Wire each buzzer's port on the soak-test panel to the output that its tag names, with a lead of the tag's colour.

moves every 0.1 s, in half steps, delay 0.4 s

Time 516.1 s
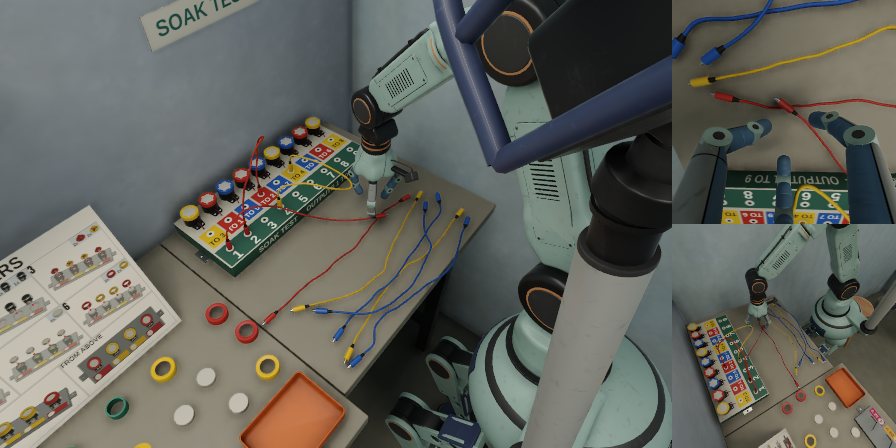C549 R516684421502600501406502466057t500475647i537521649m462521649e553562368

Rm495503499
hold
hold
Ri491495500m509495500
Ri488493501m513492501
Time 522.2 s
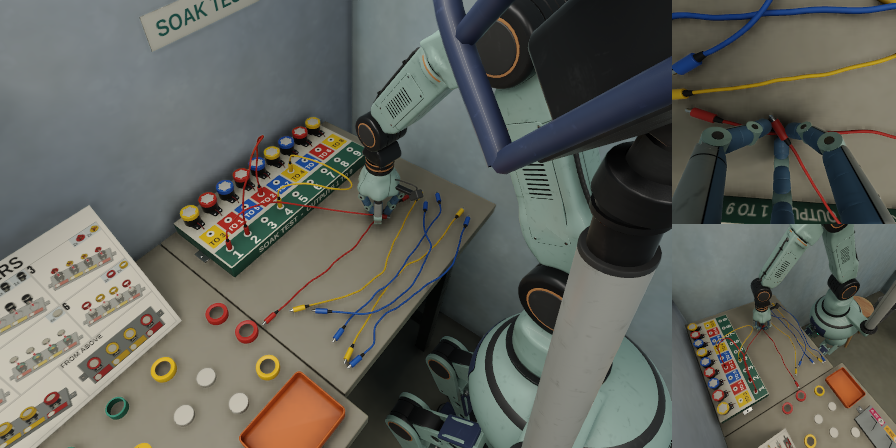C549 R519695417503600501409503458015t500475646i510505647m489502647e550565371

Rm492503499
Ri508504499m492503499
Rt500499499i509505501m491505501
Ri505503502m494504502
Ri502501502m498502502
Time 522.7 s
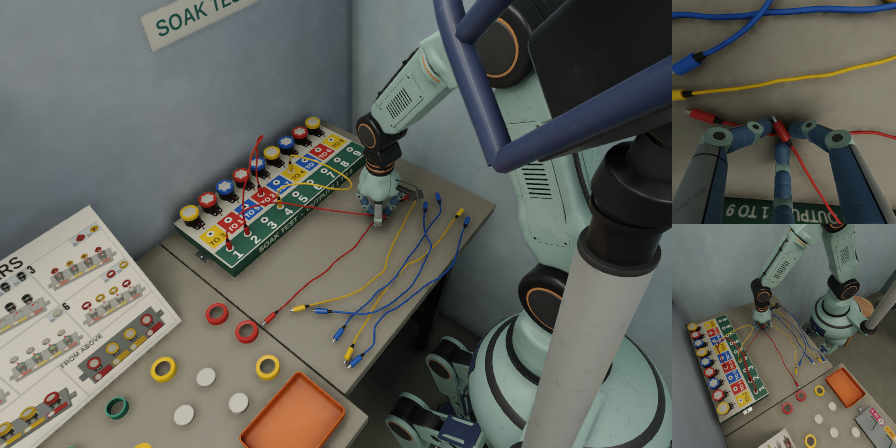C549 R519695417503600501409503458023t500476647i515508646m484507646e550565372

Ri501501503m499502502
Ri500500503m499502503
Rt500500501m498503503
Ri502501503
Ri504502503m498504501
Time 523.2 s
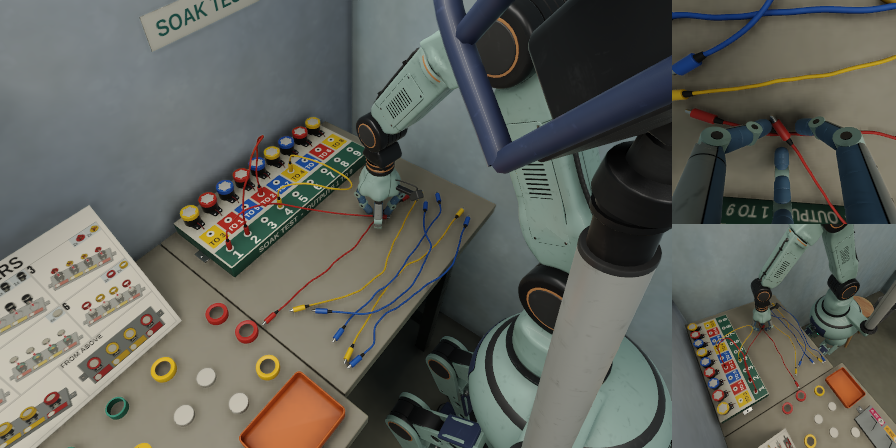C549 R519695417502600501409503458033t500475646i521511646m477510646e550565372

Ri505503502m498505500
R500506500
R500500500i503502498m500498497
R500490500i505503498m501496498
R500474500i504503498m501497499
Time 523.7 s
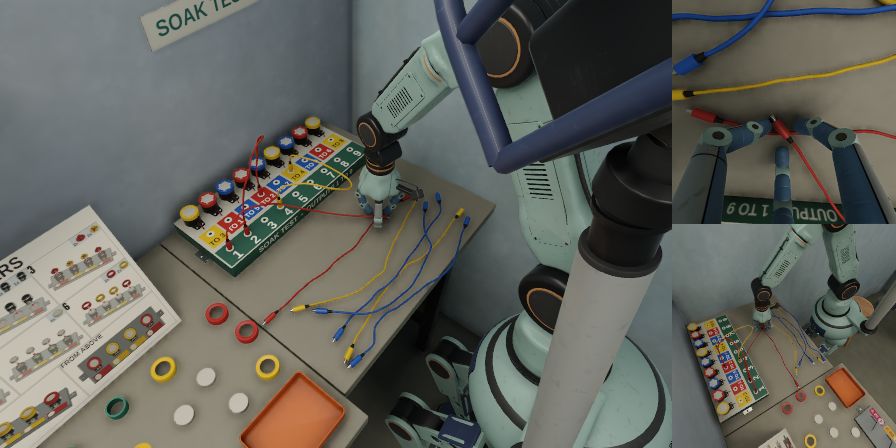C549 R519695417502600501409502458033t500475647i520510648m477511648e550565371

R497468501i501501499m501500500
R497480501i499500500m501502500
hold
Ri499500500
Rm500501500
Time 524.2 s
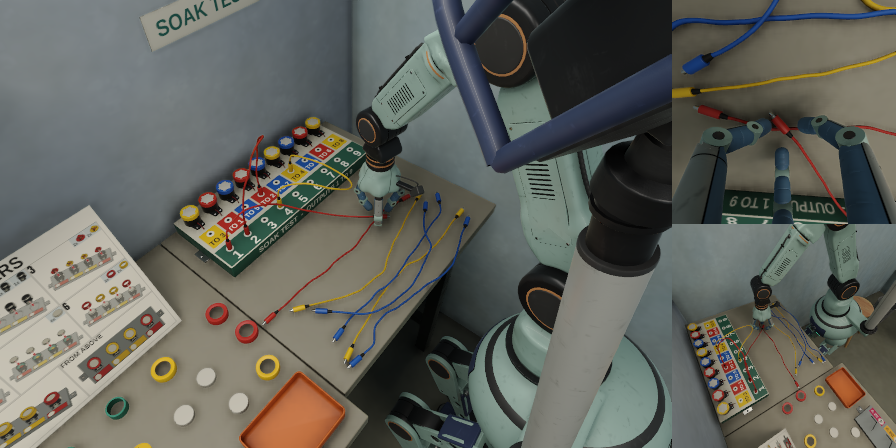C549 R519691417502600501409503458036t500475647i524513646m476511646e551564370

R497494503
R483474513
R476462521
R482474515
R494492504
